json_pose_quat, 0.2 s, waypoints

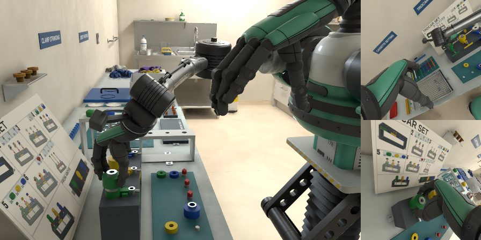R 552 77 161, 1 0 -100, 69 -73 1, 38, tips 15 21 124, 25 73 126, 6 73 125, -10 43 56, -22 42 50. L 324 275 378, 0 0 -100, -100 0 0, 96, tips 15 12 123, 21 -106 124, 4 -106 125, -13 -107 122, -28 -104 102. Base. Camera 476 653 483, -11 -94 -32, -99 11 2
{"right": {"position": [0.552, 0.077, 0.161], "rotation": [0.004, 0.929, 0.370, 0.004], "gripper": 0.038, "thumb": [0.015, 0.021, 0.124], "index": [0.025, 0.073, 0.126], "middle": [0.006, 0.073, 0.125], "ring": [-0.010, 0.043, 0.056], "little": [-0.022, 0.042, 0.050]}, "left": {"position": [0.324, 0.275, 0.378], "rotation": [0.002, 0.707, -0.707, 0.000], "gripper": 0.096, "thumb": [0.015, 0.012, 0.123], "index": [0.021, -0.106, 0.124], "middle": [0.004, -0.106, 0.125], "ring": [-0.013, -0.107, 0.122], "little": [-0.028, -0.104, 0.102]}, "base": [0.000, 0.000, 0.000]}

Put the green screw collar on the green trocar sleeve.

{"right": {"position": [0.552, 0.077, 0.160], "rotation": [0.002, 0.863, 0.505, 0.001], "gripper": 0.043, "thumb": [0.015, 0.016, 0.124], "index": [0.024, 0.077, 0.126], "middle": [0.006, 0.077, 0.125], "ring": [-0.011, 0.042, 0.056], "little": [-0.022, 0.042, 0.051]}}
